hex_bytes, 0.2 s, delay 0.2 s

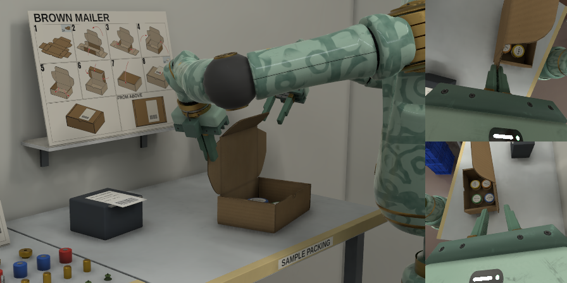R 156 269 1743, -40 71 -58, -88 -12 46, 34. L -2 312 1477, 25 89 38, 86 -2 -51, 2. Base. Camera 1280, 0 19 98, 100 -1 0

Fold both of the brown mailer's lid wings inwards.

84380E92181E66280FC48800800800800800800F91800800800
